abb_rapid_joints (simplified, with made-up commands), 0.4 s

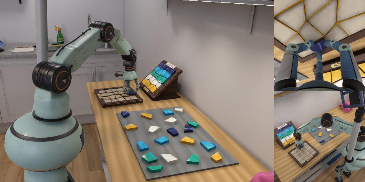R joints -46 57 66 -8 52 19, 448 459 40, 5 -2 -100, 85 53 3, 33, tips 0 -25 147, 21 12 146, -21 12 147. Torso joints 312. Base. Camera 49 -1074 654, 26 90 -36, 96 -27 1
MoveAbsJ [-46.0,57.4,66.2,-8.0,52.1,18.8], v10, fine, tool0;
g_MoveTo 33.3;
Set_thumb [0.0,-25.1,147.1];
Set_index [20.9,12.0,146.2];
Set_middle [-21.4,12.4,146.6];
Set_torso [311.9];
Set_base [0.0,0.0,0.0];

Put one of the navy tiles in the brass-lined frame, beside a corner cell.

MoveAbsJ [-46.0,57.4,66.3,-8.1,52.0,18.8], v10, fine, tool0;
g_MoveTo 43.4;
Set_thumb [0.0,-30.7,147.3];
Set_index [24.6,14.2,146.2];
Set_middle [-25.2,14.3,146.8];
Set_base [-0.2,-0.2,0.0];
